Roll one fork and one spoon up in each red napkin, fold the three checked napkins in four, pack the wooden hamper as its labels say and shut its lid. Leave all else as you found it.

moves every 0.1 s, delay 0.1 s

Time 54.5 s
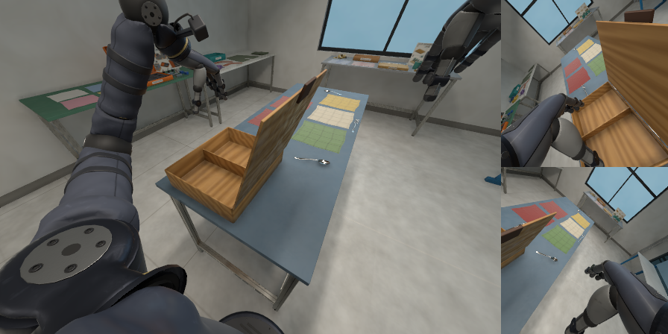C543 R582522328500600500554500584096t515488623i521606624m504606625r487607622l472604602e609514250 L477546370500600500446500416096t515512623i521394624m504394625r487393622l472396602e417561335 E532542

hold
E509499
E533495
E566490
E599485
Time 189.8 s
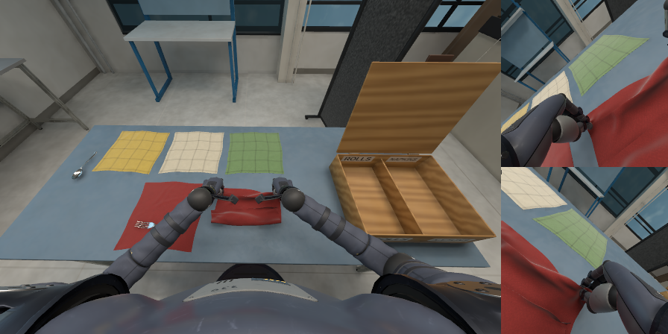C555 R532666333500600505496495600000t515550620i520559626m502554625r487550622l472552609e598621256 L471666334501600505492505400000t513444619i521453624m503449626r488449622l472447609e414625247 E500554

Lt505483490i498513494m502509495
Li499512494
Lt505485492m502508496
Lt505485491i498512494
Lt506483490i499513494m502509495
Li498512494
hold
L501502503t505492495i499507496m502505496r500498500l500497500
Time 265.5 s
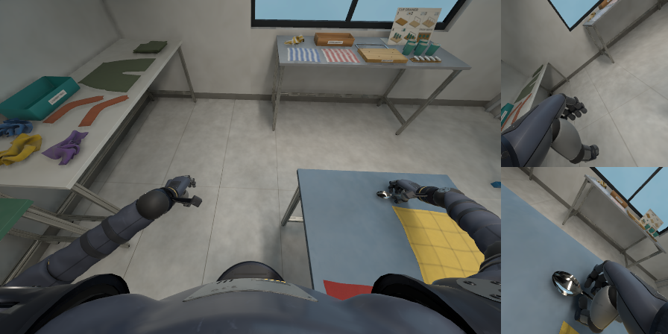C555 R669677335500600500509500600009t517530606i518564608m506543574r490540566l478539560e630588256 L446647324500600509499509400063t514492624i521414625m504414625r488414622l473412609e385604241 E500554

hold
Ri500495500
Ri500495500
Rt500501500i500495500
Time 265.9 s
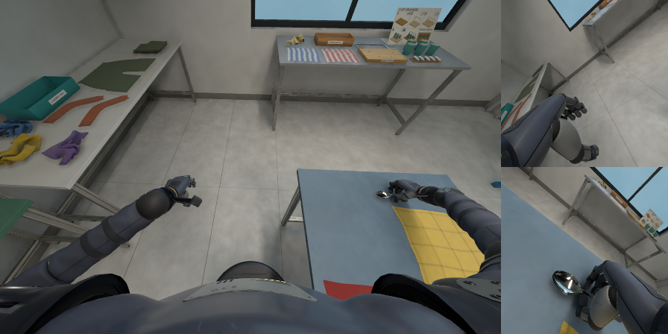C555 R669677335500600500509500600001t517535606i518559608m506543574r490540566l478539560e630588256 L446647324500600509499509400063t514492624i521414625m504414625r488414622l473412609e385604241 E500554

Rt500502500i500495500
Rt500503500i500495499
Rt500499500i500499499
Rt501502498i501497497m500500498r500501498l500500498
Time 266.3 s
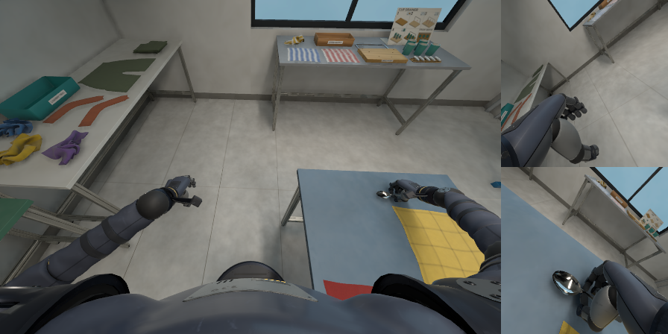C555 R669677335500600500509500600000t517536607i519554609m506543574r490540566l478539560e630588256 L446647324500600509499509400063t514492624i521414625m504414625r488414622l473412609e385604241 E500554

Rt501503498m500500497r500500497l501500497
Rt501504498i501496498m500500497r500500497
Ri500497499m500500497r500500497l501501497
Rm500500497r500500497
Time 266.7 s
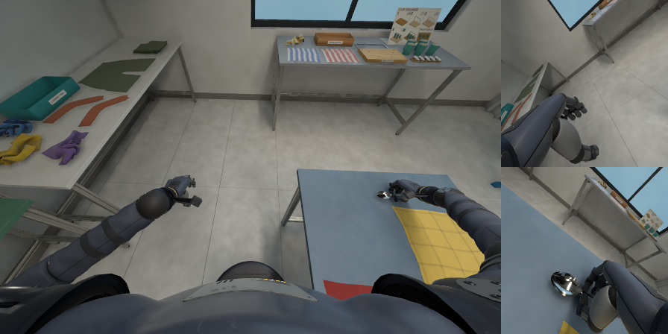C555 R669677335500600500509500600000t518536606i519553607m506544571r490540563l479539557e630588256 L446647324500600509499509400063t514492624i521414625m504414625r488414622l473412609e385604241 E500554

Rm500500497r500500497l500500498
Rt500504498i500496498m500500497r500500497l500500498
R500497500t501507497i501494497m500500497l500500498
R500493500m500500497r500501498l500501498
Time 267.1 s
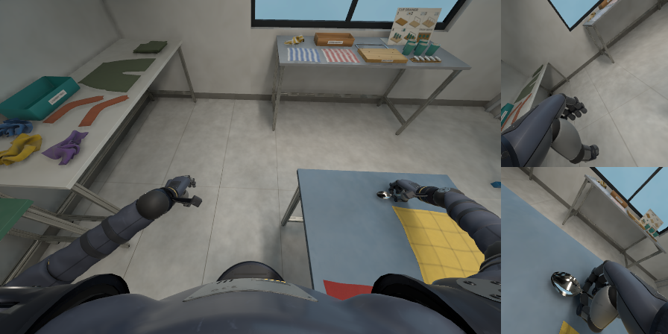C555 R669677335500600500509500600000t518536606i519553607m506544568r490540560l479540554e630588256 L446647324500600509499509400063t514492624i521414625m504414625r488414622l473412609e385604241 E500554

R500490500m500500497r500501498l500501498
R500490499t501504498m500501498
R500490500t500503499i500497498m500501500r499502500l500501500
R500490500m500500502r499501501l500500501
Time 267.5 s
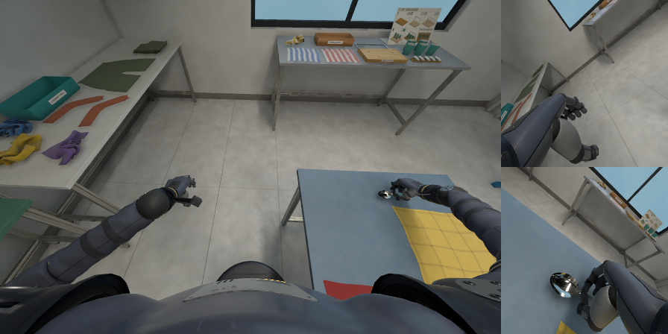C555 R669674335500600500509500600000t518537605i519552607m507544564r490541557l478541552e632585254 L446647324500600509499509400063t514492624i521414625m504414625r488414622l473412609e385604241 E500554

R500490500
R500491500i501497498m500500502r500500502l501499502
R500494500
hold
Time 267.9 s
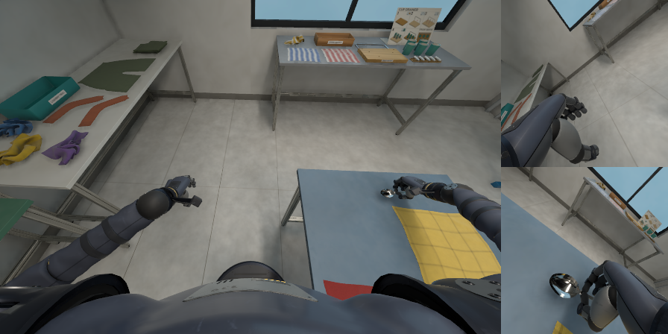C555 R669670335500600500509500600000t517538606i519552607m507544566r490542558l478541553e634582253 L446647324500600509499509400063t514492624i521414625m504414625r488414622l473412609e385604241 E500554

hold
R492496500
R483492500
R477490500
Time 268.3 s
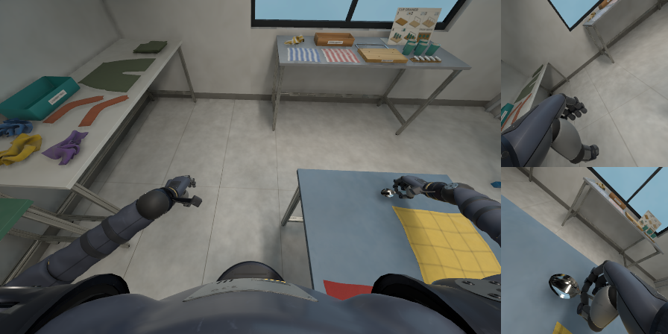C555 R669669335500600500509500600000t517538606i520552607m507544567r490542560l479540554e635580252 L446647324500600509499509400063t514492624i521414625m504414625r488414622l473412609e385604241 E500554

R474490500
R471489500
R469488500500499500500
R467488500
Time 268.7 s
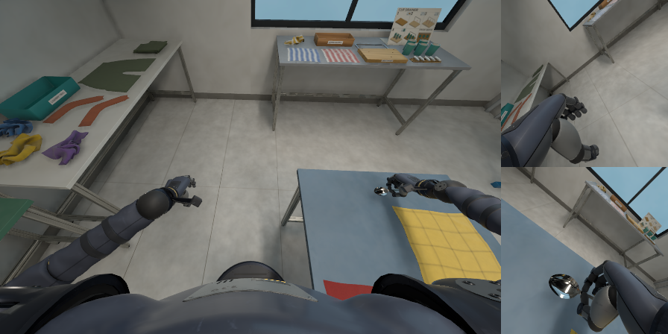C555 R659665336500600500509500600000t517538606i520552607m507544567r490542560l479540554e639572248 L446647324500600509499509400063t514492624i521414625m504414625r488414622l473412609e385604241 E500554

R465488500
R462489500499499501500
R461489500
R459491500
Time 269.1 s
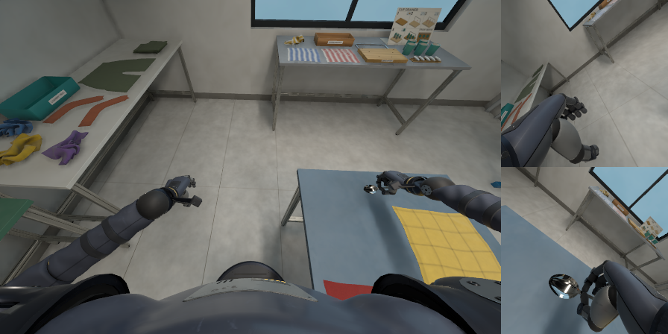C555 R642660336500600500507500600000t517537606i520552607m507544567r490542560l479540554e640566246 L446647324500600509499509400063t514492624i521414625m504414625r488414622l473412609e385604241 E500554

R459492500
R457494500
R456496500500499500500
R456497500e498507506
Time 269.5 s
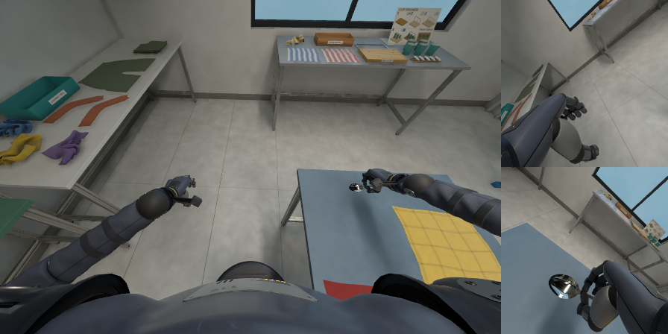C555 R624656336500600500507500600000t517537606i520552607m507544567r490542560l479540554e640566246 L446647324500600509499509400063t514492624i521414625m504414625r488414622l473412609e385604241 E500554

R455497500500499501500
R455496500
R455497500500499500500
R455497500
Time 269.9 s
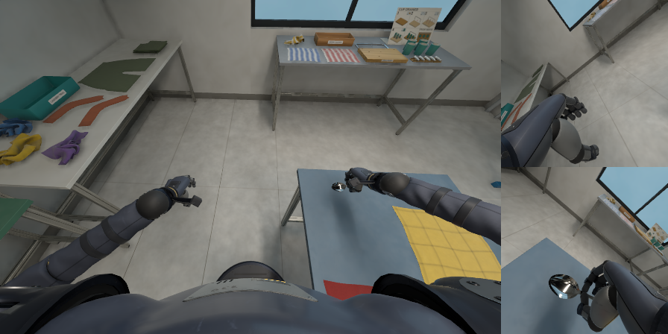C555 R605655336499600500506500600000t517537606i520552607m507544567r490542560l479540554e639570248 L446647324500600509499509400063t514492624i521414625m504414625r488414622l473412609e385604241 E500554

R455497500500499500500
R456498500
R457498500500498500500
R458498500
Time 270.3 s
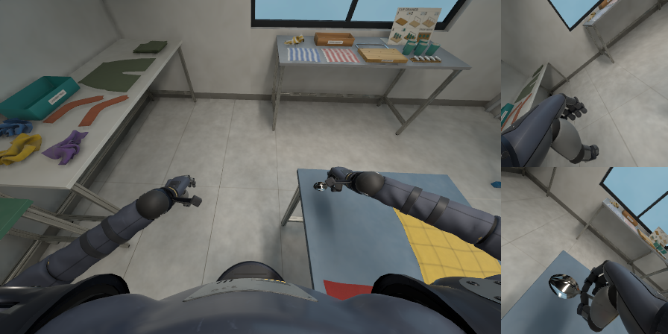C555 R588653336500600500504500600000t517537606i520552607m507544567r490542560l479540554e635579253 L446647324500600509499509400063t514492624i521414625m504414625r488414622l473412609e385604241 E500554

R459498500
R460499500
R462499500500499500500t502503499m500500501r500499500
R464499500e482518516
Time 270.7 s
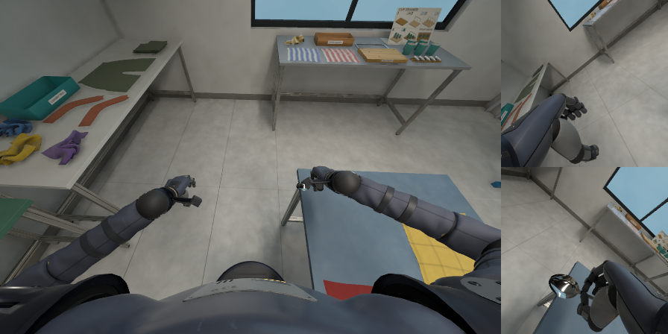C555 R568653337500600500503500600000t517537606i520552607m507544567r490542560l479540554e628590260 L446647324500600509499509400063t514492624i521414625m504414625r488414622l473412609e385604241 E500554

R466499500500499500500e482516516
R469499500e482515514
R471500499e482515512
R474500500
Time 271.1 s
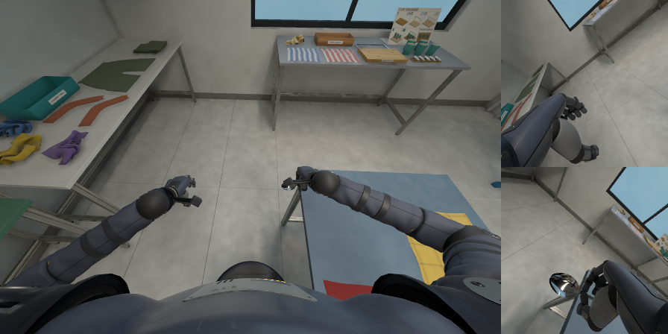C555 R554653337500600500502500600000t518537606i520552607m507544568r490541560l479540554e621597266 L446647324500600509499509400063t514492624i521414625m504414625r488414622l473412609e385604241 E500554

R478500500500499500500
R487499500
hold
hold
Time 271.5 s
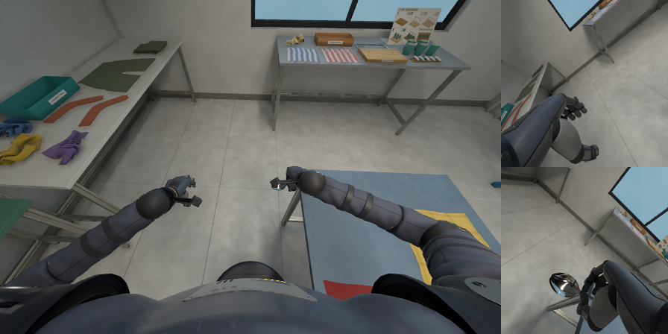C555 R545653337500600500501500600000t518537606i520552607m507544568r490541560l479540554e615602270 L446647324500600509499509400063t514492624i521414625m504414625r488414622l473412609e385604241 E500554

hold
hold
hold
B500500497
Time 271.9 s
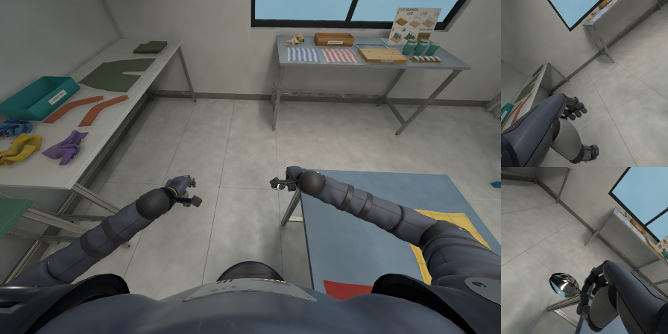C555 R545653337500600500501500600000t518537606i520552607m507544568r490541560l479540554e614602270 L446647324500600509499509400063t514492624i521414625m504414625r488414622l473412609e385604241 E500554

B500500491
B500500483
B500500476
R501500499 L501500500 B500500469
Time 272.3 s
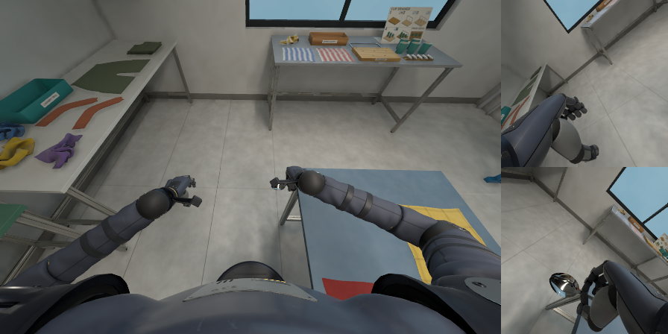C555 R545653337500600500501500600000t518537606i520552607m507544568r490541560l479540554e614602271 L446647324500600509499509400063t514492624i521414625m504414625r488414622l473412609e385604240 E500554

B500500463
B500500457
R501500500 B500500452
L501499500 B500500447
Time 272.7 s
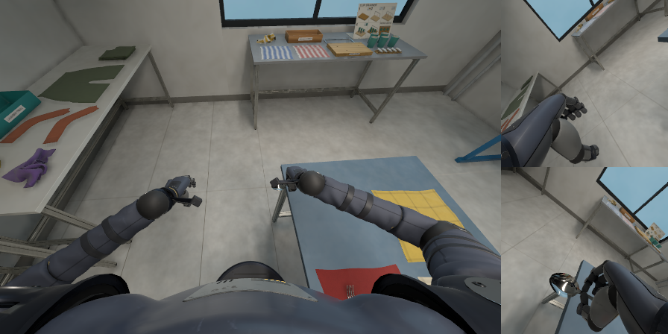C555 R545653337500600500501500600000t518537606i520552607m507544568r490541560l479540554e614602272 L446648324500600509499509400063t514492624i521414625m504414625r488414622l473412609e384604239 E500554

B500500441
L501500500 B500500436
R500500500500501500500 B500500432
B500500428
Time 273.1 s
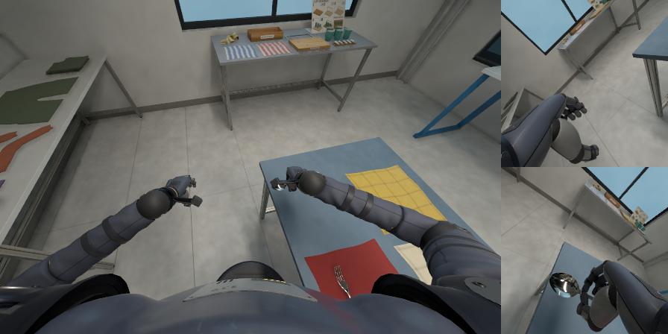C555 R545653337500600500501500600000t518537606i520552607m507544568r490541560l479540554e613602273 L446647324500600509499509400063t514492624i521414625m504414625r488414622l473412609e384604238 E500554

B500500424
R501499499 B500500421
B500500419
B500500417
